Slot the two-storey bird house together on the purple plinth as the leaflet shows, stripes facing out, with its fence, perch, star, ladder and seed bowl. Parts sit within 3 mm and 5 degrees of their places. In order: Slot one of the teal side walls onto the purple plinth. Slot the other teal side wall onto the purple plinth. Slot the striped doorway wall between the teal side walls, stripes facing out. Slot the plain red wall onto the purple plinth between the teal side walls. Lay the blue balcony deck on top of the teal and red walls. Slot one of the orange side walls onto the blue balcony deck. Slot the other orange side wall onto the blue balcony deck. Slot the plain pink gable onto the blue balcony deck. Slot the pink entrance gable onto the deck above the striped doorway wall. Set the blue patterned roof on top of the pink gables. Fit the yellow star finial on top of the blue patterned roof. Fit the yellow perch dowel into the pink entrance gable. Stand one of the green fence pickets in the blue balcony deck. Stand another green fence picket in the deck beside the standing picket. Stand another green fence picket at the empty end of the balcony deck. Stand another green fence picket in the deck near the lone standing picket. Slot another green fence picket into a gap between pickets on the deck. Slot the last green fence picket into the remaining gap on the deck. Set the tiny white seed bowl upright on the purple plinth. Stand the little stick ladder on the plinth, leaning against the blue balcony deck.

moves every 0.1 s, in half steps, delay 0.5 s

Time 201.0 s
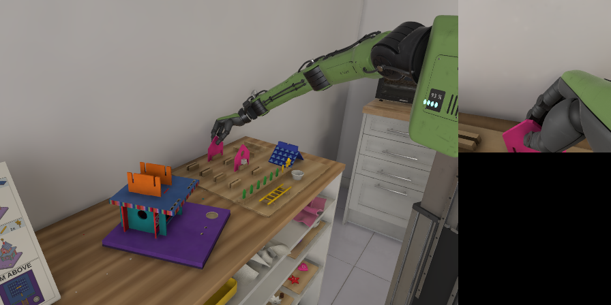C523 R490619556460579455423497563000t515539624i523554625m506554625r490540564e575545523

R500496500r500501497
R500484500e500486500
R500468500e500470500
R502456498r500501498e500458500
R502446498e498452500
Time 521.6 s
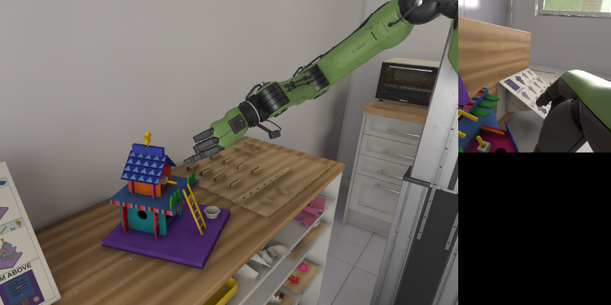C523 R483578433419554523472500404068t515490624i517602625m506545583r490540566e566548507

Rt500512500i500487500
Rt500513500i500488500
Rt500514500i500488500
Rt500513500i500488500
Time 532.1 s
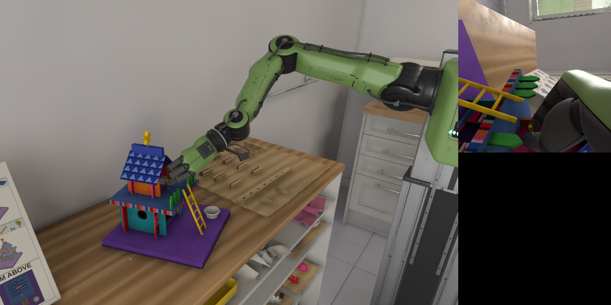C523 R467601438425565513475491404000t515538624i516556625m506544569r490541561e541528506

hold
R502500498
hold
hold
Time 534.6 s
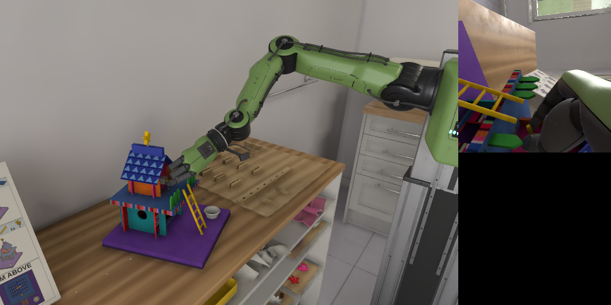C523 R467601438425565513475490404004t515533624i516560625m506544570r490541562e541529506

Rm500500501
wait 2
R500496500
R500486500e500490502
R500478500e500482502
R502482500e500484502
R502492500
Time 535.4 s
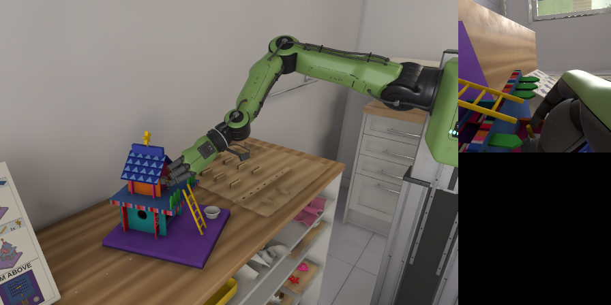C523 R467601438425565513475490404008t515531624i516563625m506544574r490540566e541529506

hold
hold
hold
hold
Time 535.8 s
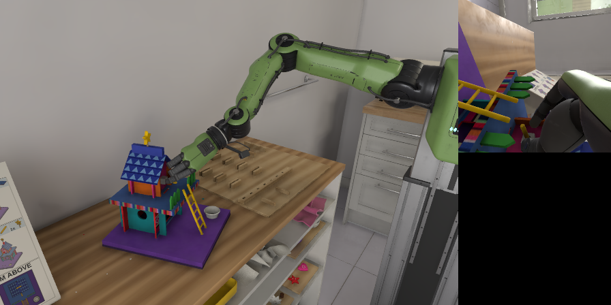C523 R467599438425565513475490404008t515531624i516563625m506544574r490540566e542527506

R508498497
R516500496498500502500
R512500496
hold
hold
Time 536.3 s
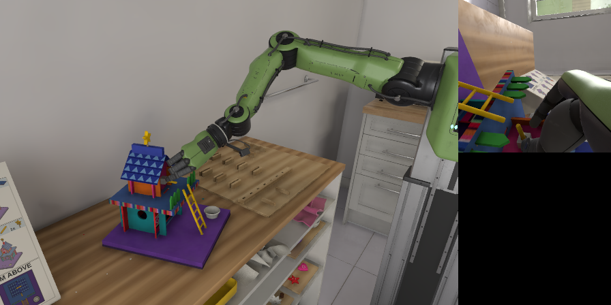C523 R467598438425565513475490404008t515531624i516563625m506544574r490540566e542526506

hold
hold
R502490500e500492500
R502476500e500476500
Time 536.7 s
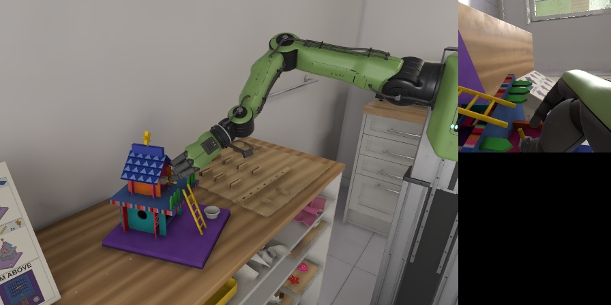C523 R469598438424564512475489404008t515531624i516563625m506544574r490540566e542527508

R502460500e500464502
R502448500e500458502
R500440500e503456504
R500446502e500456502
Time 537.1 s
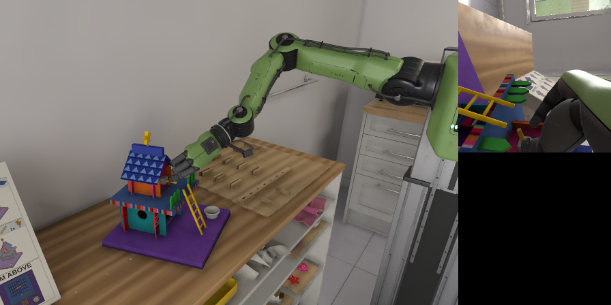C523 R469598438424564512475489404008t515531624i516563625m506544574r490540566e542527508

R503452504e500458502
R502452502e500456500
R502456502e500456500
R502468502e500458498
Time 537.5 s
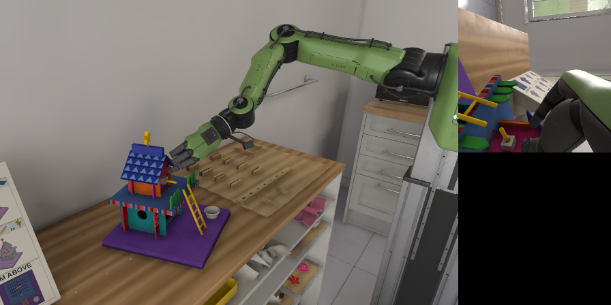C523 R469590437424564512475489404008t515531624i516563625m506544574r490540566e542520508

hold
hold
hold
hold
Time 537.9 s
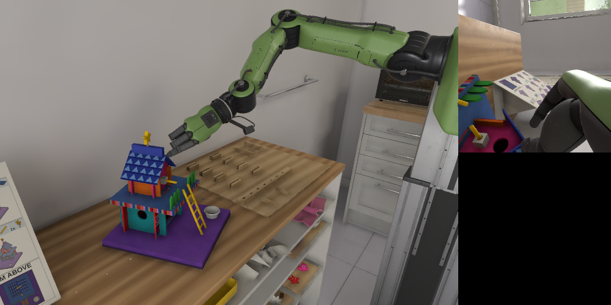C523 R469579437424564512475488404008t515531624i516563625m506544574r490540566e542510508

hold
R508506501496506497500
R517514504489514493500
R523522507482520488500
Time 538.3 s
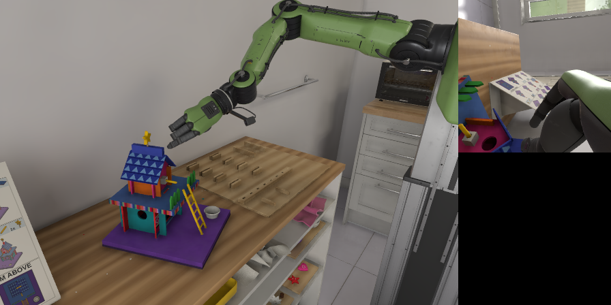C523 R469575438424564512475489404008t515531624i516563625m506544574r490540566e542505508

R527526508478524487500
R529526508478526487500
R529526508478526487500
R530524510478526487500
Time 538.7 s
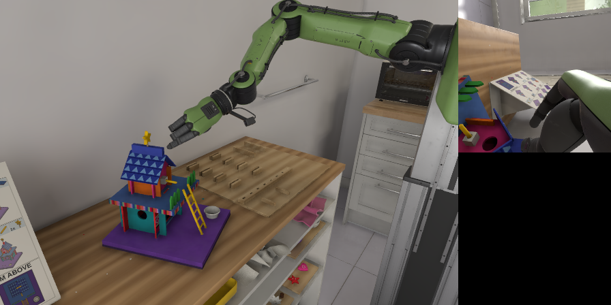C523 R469576438425565513474488404008t515531624i516563625m506544574r490540566e542505508

R530522510476526489500
R532522512476526489500
R532520512476526489500
R532518512477526491500
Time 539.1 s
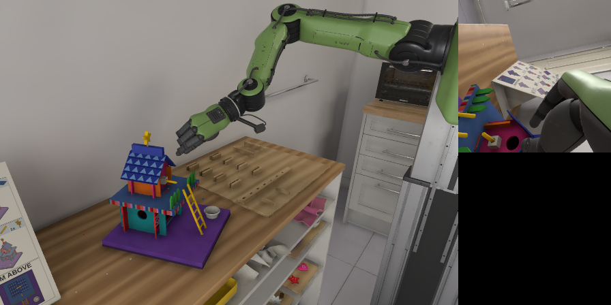C523 R475581440434574514456478413008t515531624i516563625m506544574r490540566e542507509

R530518512477526491500
R530516512477528491500
R532514512477528491500
R532512512477526493500
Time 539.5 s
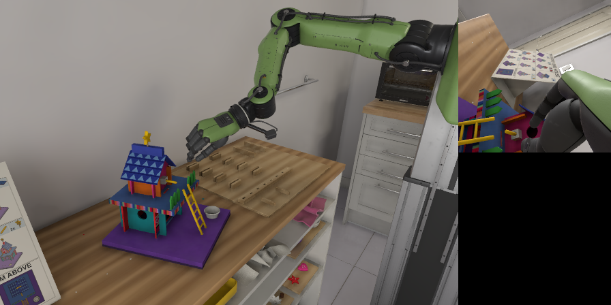C523 R482587442444582513438469428008t515531624i516563625m506544574r490540566e543511511

R530512514477526493500e500504500
R530510516477528495500e497496494
R530508516477526497500e497498494
R524508513482520498500e500504500
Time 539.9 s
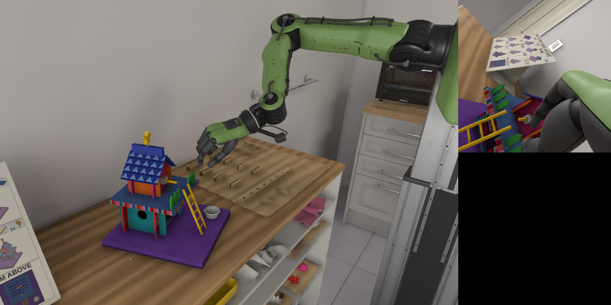C523 R489591445452587508423462448008t515531624i516563625m506544574r490540566e543514512

R517504510488514498500e502506502
Re503504504
Re500502502
Re500502500
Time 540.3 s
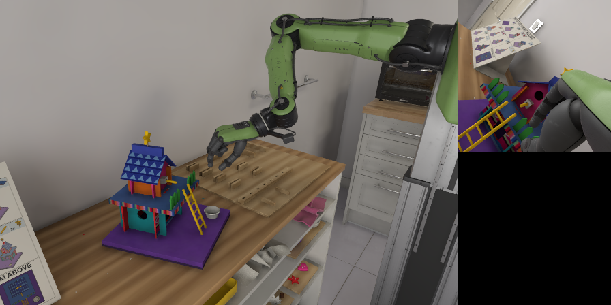C523 R496593447457590501413459472008t515531624i516563625m506544574r490540566e543514512

R500502500500500500500e500502500
Re500502500
hold
R502498500
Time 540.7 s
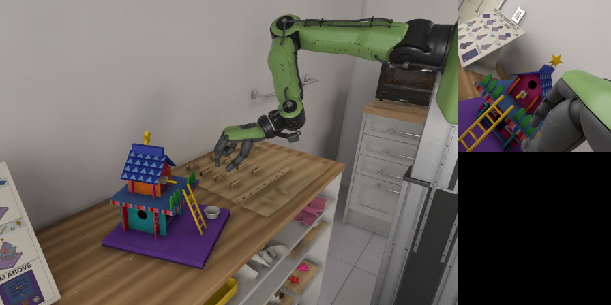C523 R499594449458591497410458486008t515531624i516563625m506544574r490540566e544515513

Rt500495500i500505500
Rt500486500i500514500
Rt500479500i500521500
Rt500475500i499525500
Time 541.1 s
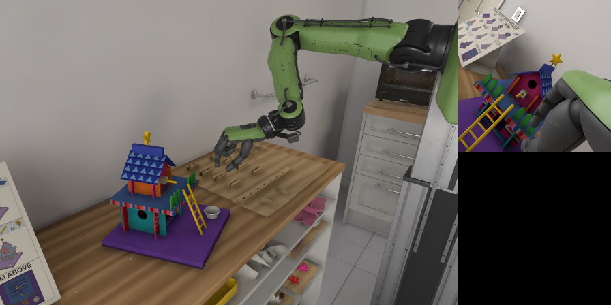C523 R499594449458591497410458486008t515531624i516563625m506544574r490540566e544515513

Rt500474500i500526500
Rt500478499i500520499
Rt500487498i500512498
hold
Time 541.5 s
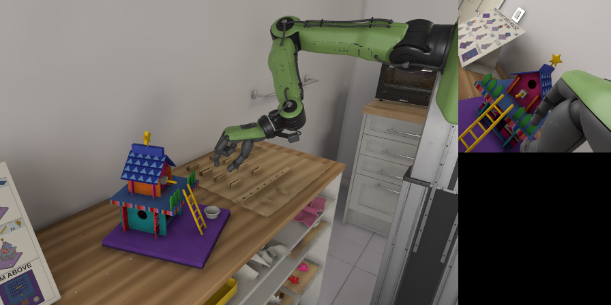C523 R499594449458591497410458486016t515525624i516568625m506544574r490540566e544516513

hold
hold
hold
hold
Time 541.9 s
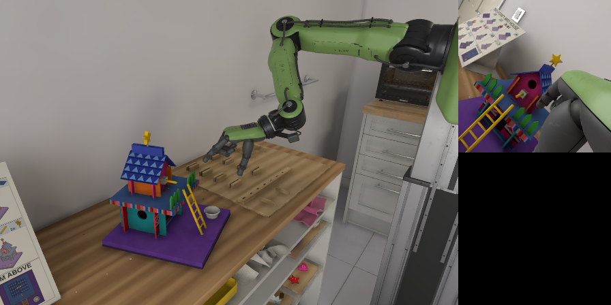C523 R499594449458591497410458486065t515493625i515602625m506544574r490540566e544516513

hold
hold
hold
hold
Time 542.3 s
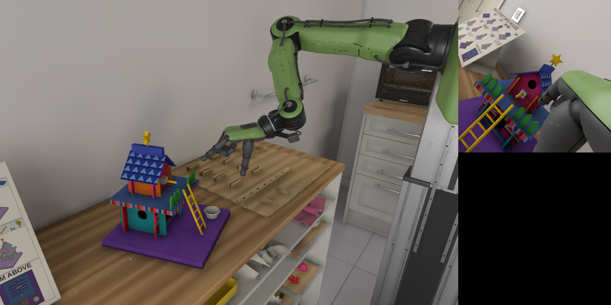C523 R499594449458591497410458486071t515488623i515605624m506544574r490540566e544516513

hold
hold
hold
hold
